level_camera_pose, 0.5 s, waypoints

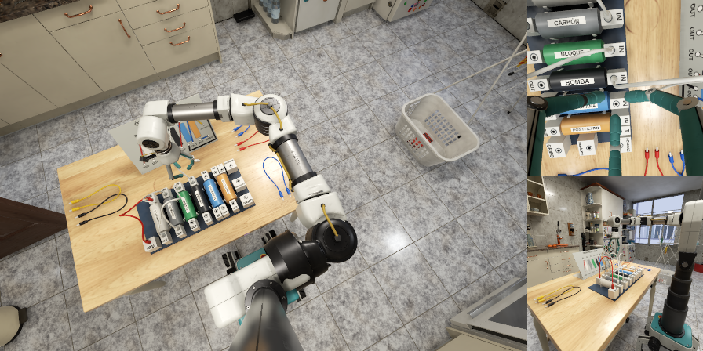R -333 909 374, 0 100 1, 16 -1 99, 30, tips 0 -22 199, 18 10 199, -18 11 199. Base. Camera 1123, 0 93 36, 100 0 0
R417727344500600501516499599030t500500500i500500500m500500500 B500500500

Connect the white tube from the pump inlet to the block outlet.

R415728350499600507571495571027t500502501i499499501m501499501
